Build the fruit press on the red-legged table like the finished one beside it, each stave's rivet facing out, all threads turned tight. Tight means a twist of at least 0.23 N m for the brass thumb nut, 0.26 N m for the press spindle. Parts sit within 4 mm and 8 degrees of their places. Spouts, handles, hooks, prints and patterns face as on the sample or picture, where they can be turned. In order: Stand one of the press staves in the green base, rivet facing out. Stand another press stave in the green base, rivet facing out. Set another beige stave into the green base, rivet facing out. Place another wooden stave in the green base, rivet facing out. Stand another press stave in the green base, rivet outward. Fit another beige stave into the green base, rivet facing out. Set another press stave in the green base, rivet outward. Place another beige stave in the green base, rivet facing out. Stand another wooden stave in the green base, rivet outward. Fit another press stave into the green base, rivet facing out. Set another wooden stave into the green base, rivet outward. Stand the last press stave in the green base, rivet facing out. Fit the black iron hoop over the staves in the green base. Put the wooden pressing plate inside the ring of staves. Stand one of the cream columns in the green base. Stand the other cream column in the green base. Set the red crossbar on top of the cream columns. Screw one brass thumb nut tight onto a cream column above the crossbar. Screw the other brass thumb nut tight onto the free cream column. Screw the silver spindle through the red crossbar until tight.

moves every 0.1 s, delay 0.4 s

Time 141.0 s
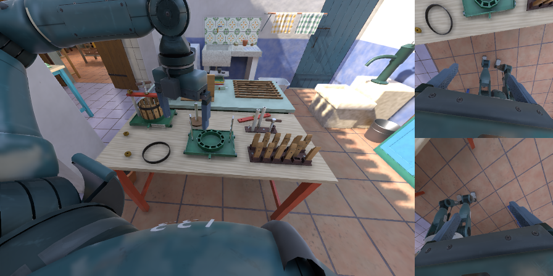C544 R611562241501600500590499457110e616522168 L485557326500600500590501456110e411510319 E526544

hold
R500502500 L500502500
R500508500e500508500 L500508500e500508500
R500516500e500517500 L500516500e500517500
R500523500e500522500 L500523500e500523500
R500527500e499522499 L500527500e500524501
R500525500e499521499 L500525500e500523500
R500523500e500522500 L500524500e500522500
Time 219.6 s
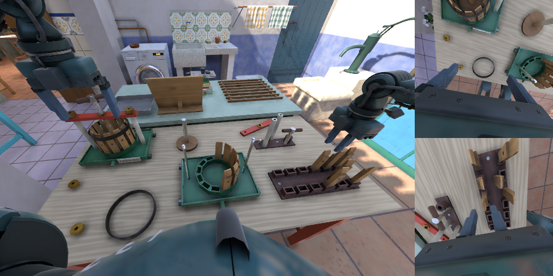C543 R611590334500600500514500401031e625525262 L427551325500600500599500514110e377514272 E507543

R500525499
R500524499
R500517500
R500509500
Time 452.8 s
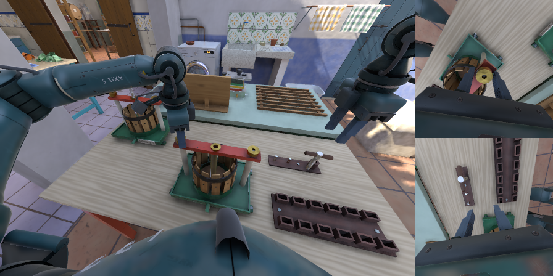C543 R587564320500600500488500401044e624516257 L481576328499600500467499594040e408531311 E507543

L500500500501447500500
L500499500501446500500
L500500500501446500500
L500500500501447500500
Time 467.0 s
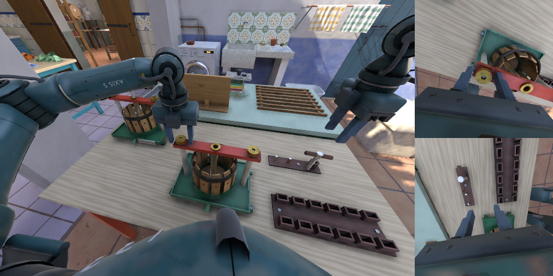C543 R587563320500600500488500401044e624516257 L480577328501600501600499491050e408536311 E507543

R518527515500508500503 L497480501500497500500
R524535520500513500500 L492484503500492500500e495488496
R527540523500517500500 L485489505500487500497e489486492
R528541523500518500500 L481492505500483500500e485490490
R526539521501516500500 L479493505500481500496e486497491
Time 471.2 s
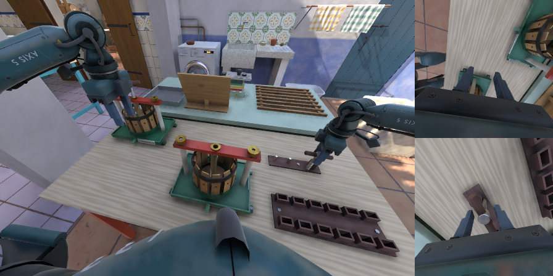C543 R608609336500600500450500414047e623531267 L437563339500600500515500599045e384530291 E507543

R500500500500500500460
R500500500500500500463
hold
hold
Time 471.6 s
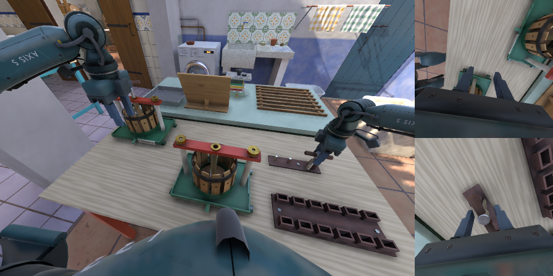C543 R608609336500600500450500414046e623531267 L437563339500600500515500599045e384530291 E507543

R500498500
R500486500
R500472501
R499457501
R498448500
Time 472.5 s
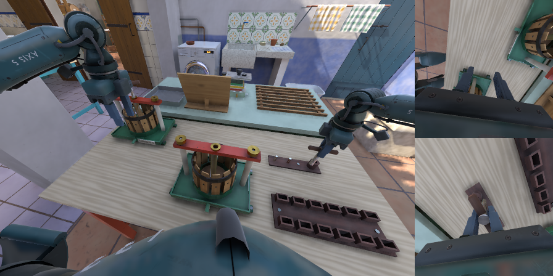C543 R608599336500600500450500414022e624528265 L437563339500600500515500599045e384530291 E507543

R457477502e487484512
R450482502
R446485502
R445487501
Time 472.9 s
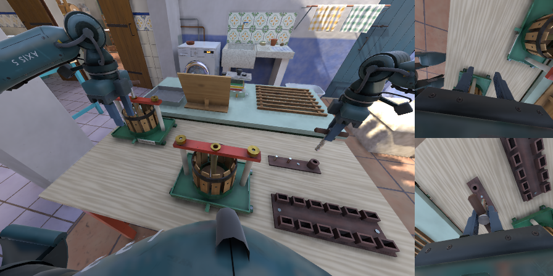C543 R601579336500600500450500413022e622521265 L437563339500600500515500599045e384530291 E507543

R445486500
R446486498e475485518
R446486495e474484516
R446486493e473485515
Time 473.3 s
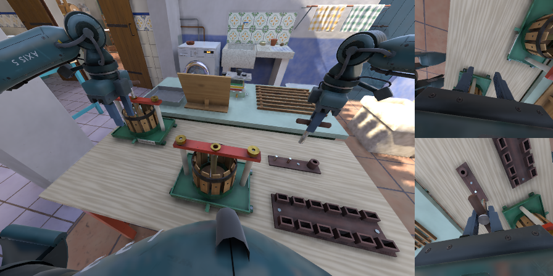C543 R581570337500600500450500413022e615515272 L437563339500600500515500599045e384530291 E507543

R447485490e473487514
R448485487e472486512
R448486484e471485510
R448486483
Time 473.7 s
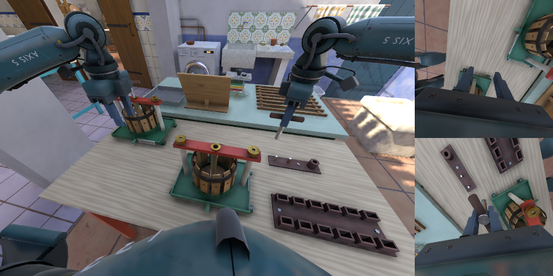C543 R558565336500600500450500414022e605509280 L437563339500600500515500599045e384530291 E507543

R448486483
R449486484
R454489485
R462494488
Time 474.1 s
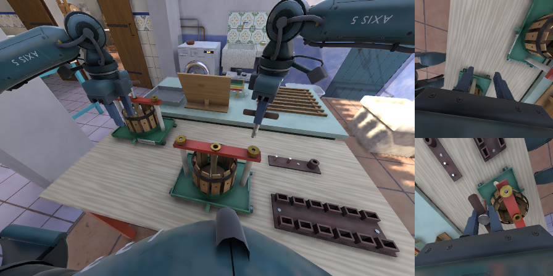C543 R535559332500600500450500414022e593503285 L437563339500600500515500599045e384530291 E507543

R476500492
R488504496
R496506499
R499505500
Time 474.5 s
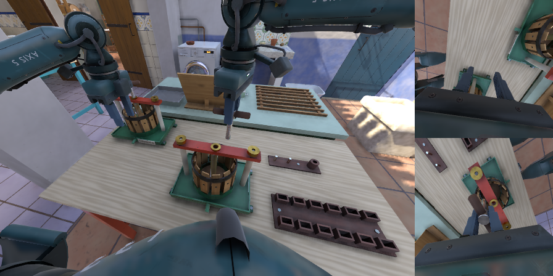C543 R514553325500600500450500414022e578498289 L437563339500600500515500599045e384530291 E507543

R501504500
R501503500
hold
R500500500
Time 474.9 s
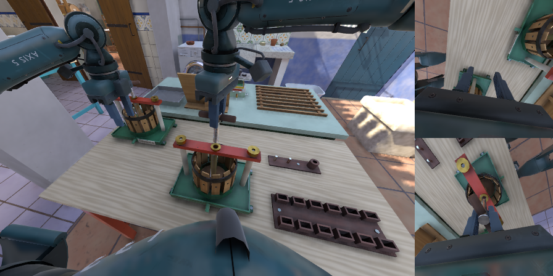C543 R507554323500600500450500414022e573498290 L437563339500600500515500599045e384530291 E507543

hold
hold
R500501500
R500503499
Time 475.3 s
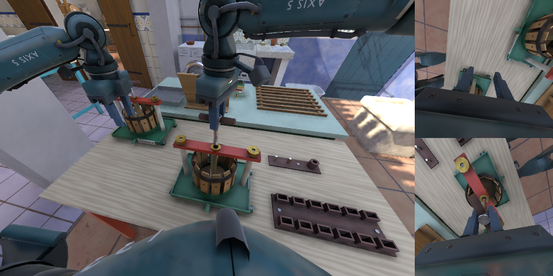C543 R507556323500600500450500414022e573499291 L437563339500600500515500599045e384530291 E507543

R501504499
R501504499e500499499
R500503500e499499499
R500503500e499500500
R500504500e500501501
R500506500e500502502
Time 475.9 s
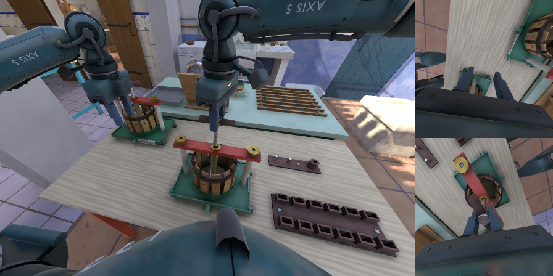C543 R507557323500600500450500413022e574499291 L437563339500600500515500599045e384530291 E507543

R500506501e500502502
R500500500
hold
hold
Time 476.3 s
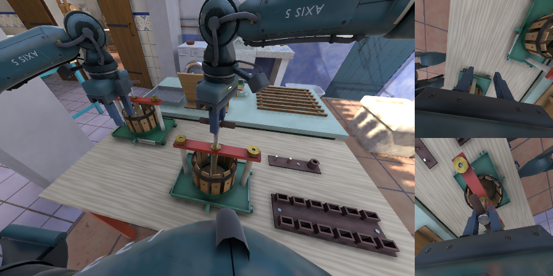C543 R507559322500600500450500413022e574499291 L437563339500600500515500599045e384530291 E507543

L500499500
hold
hold
R500500501499523500500
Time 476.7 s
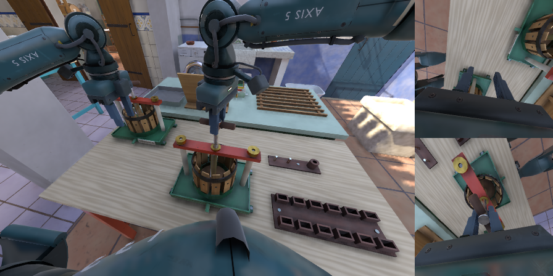C543 R507560322500600500450500414022e574499291 L437564339500600500515500599045e384530291 E507543

R500500501499546500500
R500500501500556500500
R500501501500557499500e492484490
R500501501500557499500
R500501501500557499500
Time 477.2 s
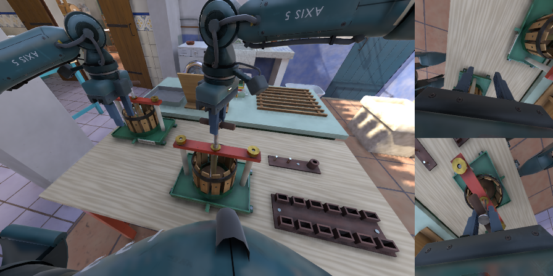C543 R507560323500600500440500420022e573498290 L437563340500600500515500599045e384530291 E507543

R500501501500557499500e487483487
R500501501500557499500
R500501501500557499500
R501501501500554498500
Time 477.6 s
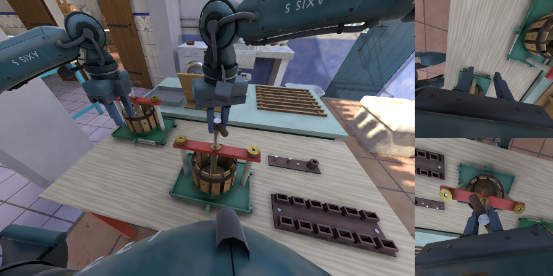C543 R507560323499600500401499489022e571492287 L437563340500600500515500599045e384530291 E507543

R501499501500535498500
R501498501
hold
hold
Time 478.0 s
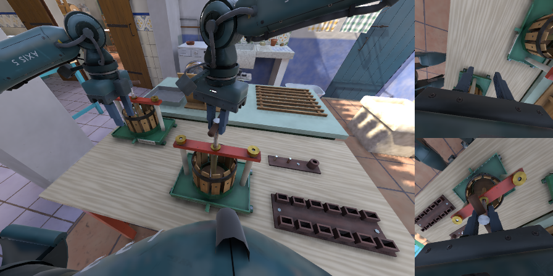C543 R507560323498600500425499566022e566485281 L437563340500600500515500599045e384530291 E507543

hold
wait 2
R501500501499500499524
R501501501499500498540
R501502500499500498540
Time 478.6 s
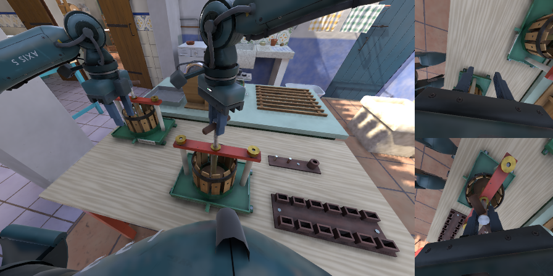C543 R507560323499600501448499585022e564483279 L437563340500600500515500599045e384530291 E507543

R500501499500500499540
R500500499500500500540
R500500500500500500536
hold
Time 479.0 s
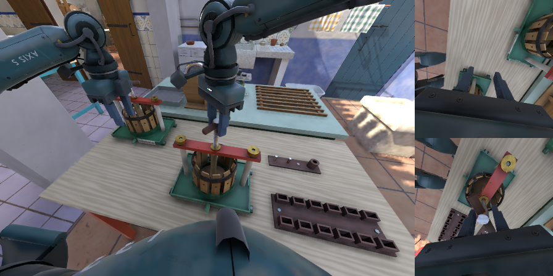C543 R507560323500600500448500585040e563483279 L437563340500600500515500599045e384530291 E507543

hold
hold
hold
R501500499
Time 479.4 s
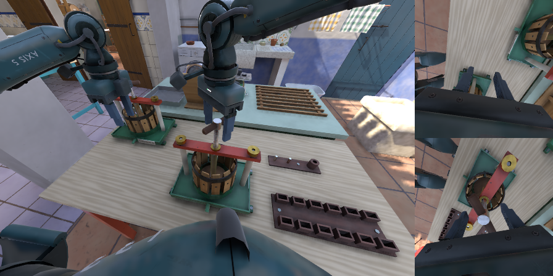C543 R507560323500600500448500586078e563483280 L437563340500600500515500599045e384530291 E507543

R502500498
R502500497
R502500496
R502500496
R503499497
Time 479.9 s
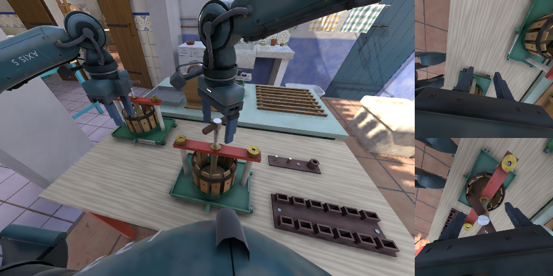C543 R507560323500600500448500586090e563483279 L437563340500600500515500599045e384530291 E507543

R510500501
R519500503
R526501500
R528501494
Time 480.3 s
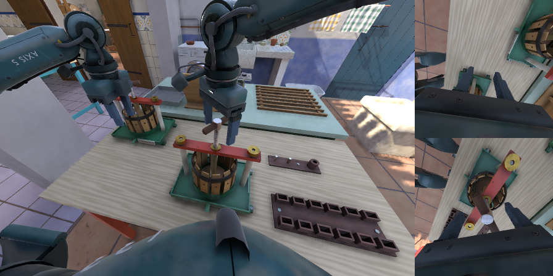C543 R508560321500600500448500586090e564483279 L437563340500600500515500599045e384530291 E507543

R524500486
R519500479
R511500473
R502500470
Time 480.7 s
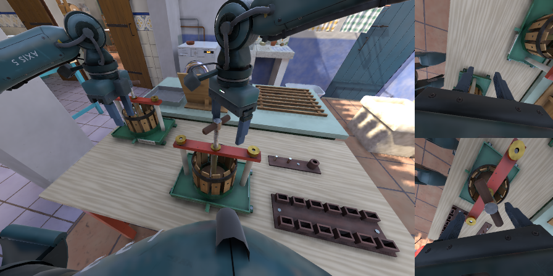C543 R515560321500600500448500586090e570482277 L437563340500600500515500599045e384530291 E507543

R491500472e503496494
R483501476e495498499
R475501484e485497503
R471501491
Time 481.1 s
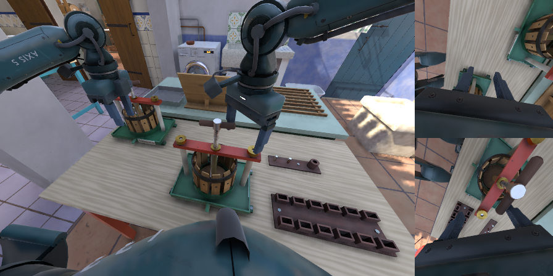C543 R523561314500600500448500586090e578480271 L437563340500600500515500599045e384530291 E507543

R470502502
R472502511
R478502520
R485502526
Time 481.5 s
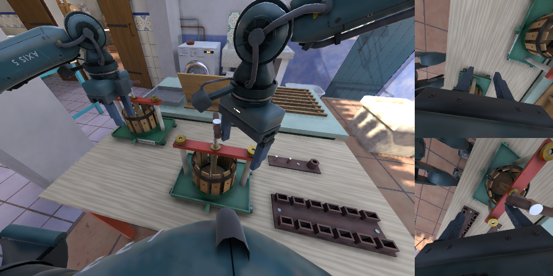C543 R517561303500600500449500586090e576478269 L437563340500600500515500599045e384530291 E507543

R496503529
R505503529
R515503526
R522502521
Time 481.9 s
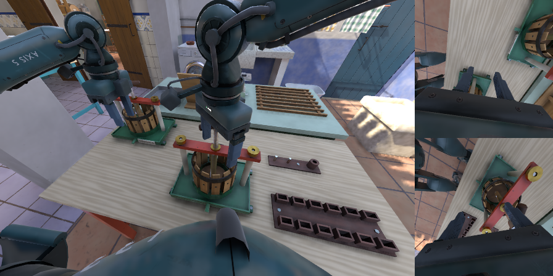C543 R507561306500600500449500586090e566479274 L437563340500600500515500599045e384530291 E507543

R528500512
R530500502
R528500491
R524500483
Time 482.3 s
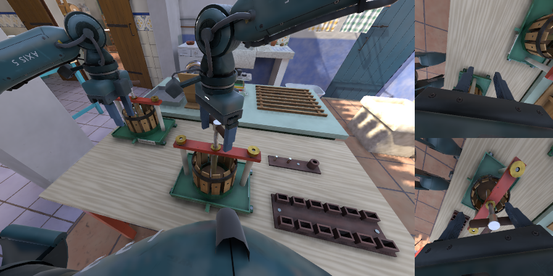C543 R507562318500600500448500585090e565484279 L437563340500600500515500599045e384530291 E507543

R517500477
R509500472
R498500471
R488501473
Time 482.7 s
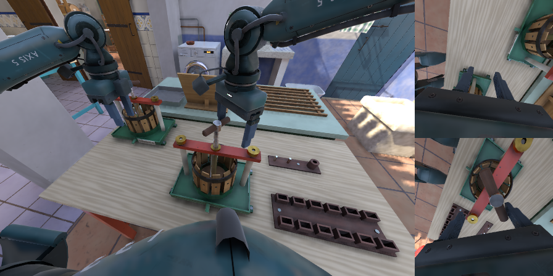C543 R517562321500600500448500585090e575484277 L437563340500600500515500599045e384530291 E507543

R480501478
R474501485
R471502495
R470502504
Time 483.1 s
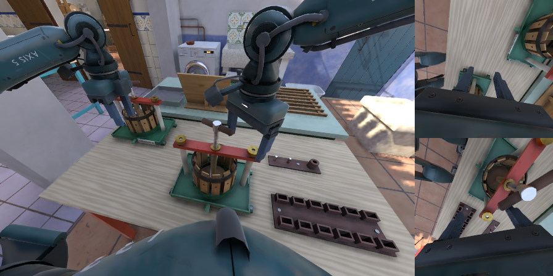C543 R523562309500600500448500586090e580481271 L437563340500600500515500599045e384530291 E507543

R474502514
R480502522
R489502528
R498503530
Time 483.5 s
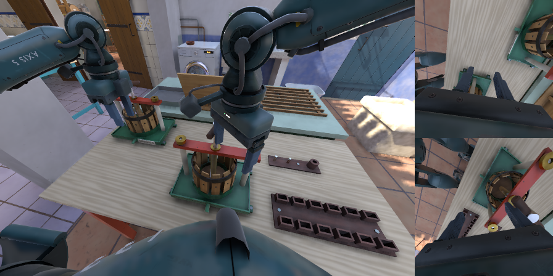C543 R513562303500600500448500586090e573479271 L437563340500600500515500599045e384530291 E507543

R508503529
R517502525
R525501518
R529500509
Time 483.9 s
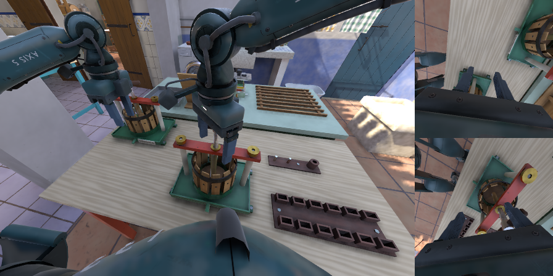C543 R505562309500600500448500586090e565481277 L437563340500600500515500599045e384530291 E507543

R530500499
R527500490e521493486
R521500481
R515500474
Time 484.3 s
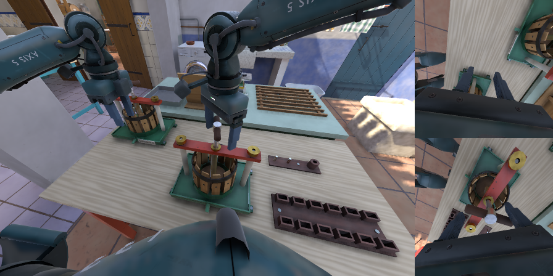C543 R511563321500600500448500585090e568485280 L437563340500600500515500599045e384530291 E507543

R505500471
R496500471
R485501476
R478501481
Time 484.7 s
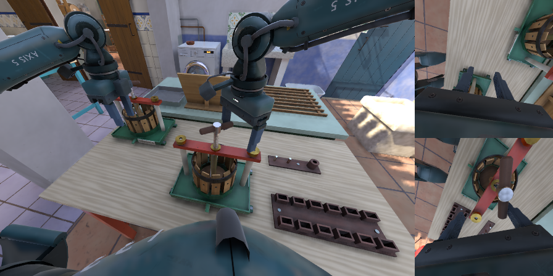C543 R521564317500600500448500585090e577483275 L437563340500600500515500599045e384530291 E507543

R473501490
R471502498
R474503508
R479503516
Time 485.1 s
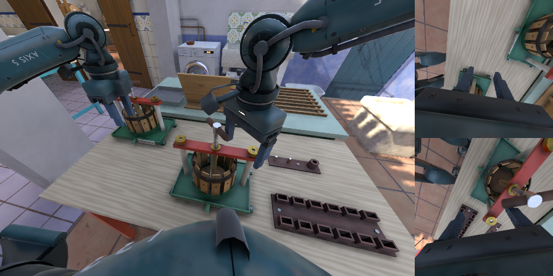C543 R520564306500600500448500586090e578480270 L437563340500600500515500599045e384530291 E507543

R486502522
R493503526
R503503526
R511502523
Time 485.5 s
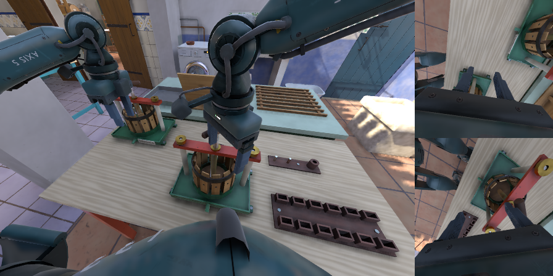C543 R509564305500600500449500586090e569479273 L437563340500600500515500599045e384530291 E507543

R517502517
R520501512
R519501505
R515500500
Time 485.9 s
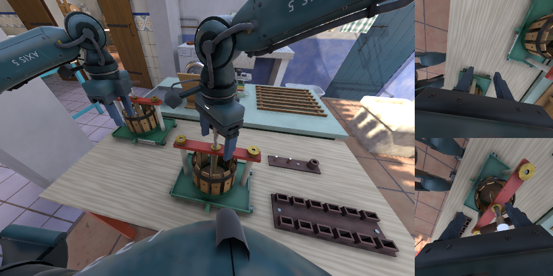C543 R506564314500600500448500586090e565483278 L437563340500600500515500599045e384530291 E507543

R511500498
R507500498
R504500499
hold
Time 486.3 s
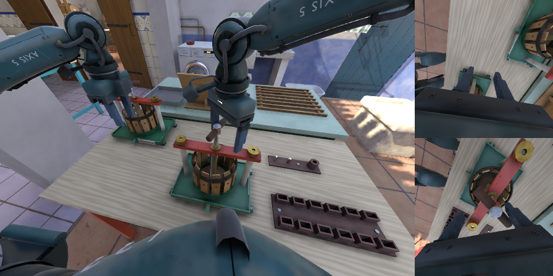C543 R514565319500600500448500585090e570484279 L437563340500600500515500599045e384530291 E507543

hold
hold
R501500499
R502500497
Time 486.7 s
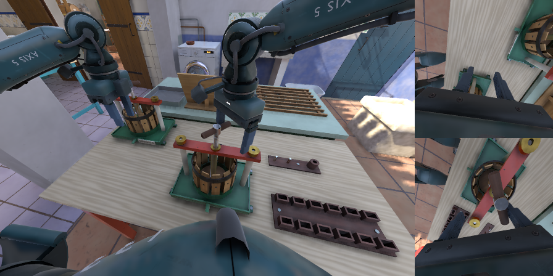C543 R517565318500600500448500585090e573484278 L437563340500600500515500599045e384530291 E507543

R504500496
R505500496
R505500495
R504500495
R504500495
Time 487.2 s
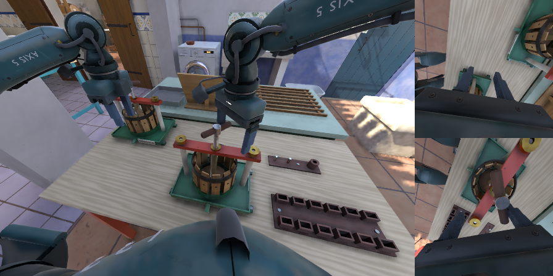C543 R517565318500600500448500586090e573484278 L437563340500600500515500599045e384530291 E507543

R504500495
R503500494
R502500494
R501500494
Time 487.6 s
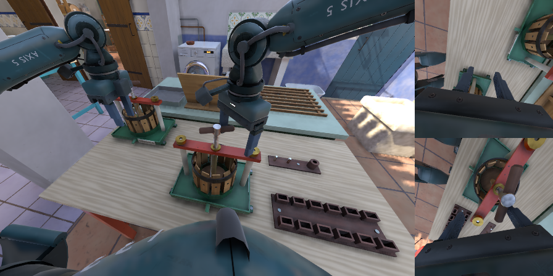C543 R519565316500600500448500586091e575483276 L437563340500600500515500599045e384530291 E507543

R501500494
R501500494
R500500494
R500500494
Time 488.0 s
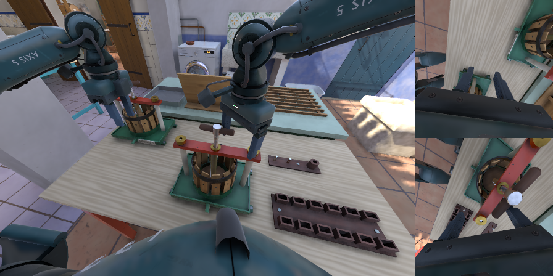C543 R520565314500600500448500586090e577483275 L437563340500600500515500599045e384530291 E507543

R499500494500500500500
R499500494
R498500494
R498500494
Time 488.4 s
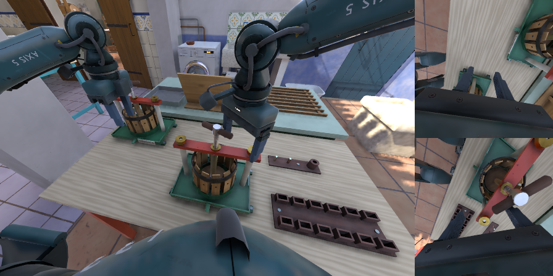C543 R521565312500600500448500586090e577482274 L437563340500600500515500599045e384530291 E507543

R497500495
R496500495
R495500494
R495500494
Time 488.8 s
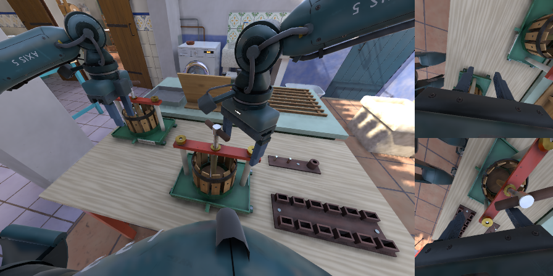C543 R520565310500600500449500586090e577481273 L437563340500600500515500599045e384530291 E507543

R495500495
R495501496
R494501497
R494501497
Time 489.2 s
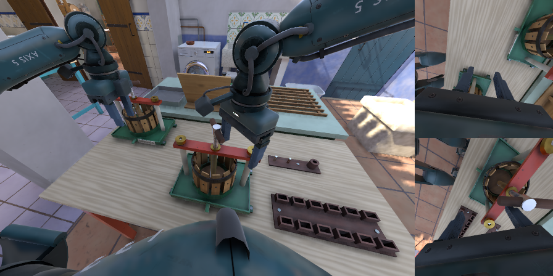C543 R519565307500600500449500586090e577481272 L437563340500600500515500599045e384530291 E507543

R494502497
R494502497
R493502498
R492502498
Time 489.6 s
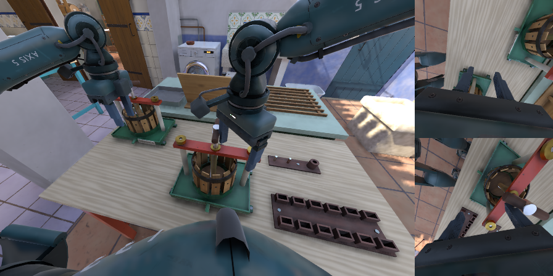C543 R517565306500600500449500586090e576480272 L437563340500600500515500599045e384530291 E507543

R492502499
R491503499
R490503500
R499500500500500500500
